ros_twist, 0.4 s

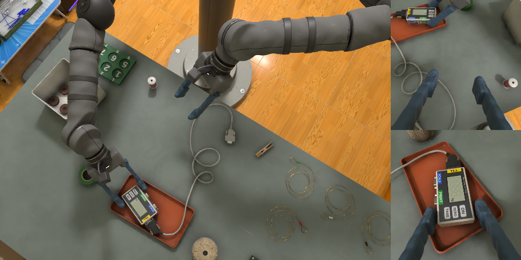R 831 -133 29, 49 52 -70, 76 -65 4, 68. L 557 -5 175, 43 -41 -80, -76 -65 -7, 62. Camera 826 69 989, -24 -5 -97, -19 98 0

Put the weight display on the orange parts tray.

right_twist: {linear: {x: -0.017, y: -0.016, z: 0.102}, angular: {x: 0.00, y: 0.00, z: 0.00}}
right_gripper: {position: 0.100}
left_twist: {linear: {x: 0.000, y: 0.000, z: 0.000}, angular: {x: 0.00, y: 0.00, z: 0.00}}
left_gripper: {position: 0.062}
